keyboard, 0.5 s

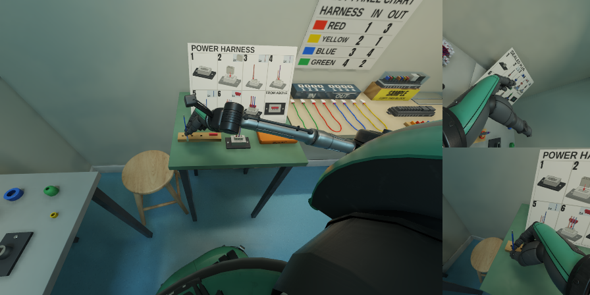R -94 414 403, -59 81 -3, -7 -1 100, 0, tips 15 39 124, 16 54 126, 6 44 72, -10 40 64, -22 40 58. L -563 236 -197, -6 -13 99, 98 -20 3, 96, tips 15 12 123, 21 -106 124, 4 -106 125, -13 -107 122, -28 -104 102. Base. Head -29 45. Camera 500, 4 78 63, 100 -6 0

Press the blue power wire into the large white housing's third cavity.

R> d104 r10 s29 i1 j1
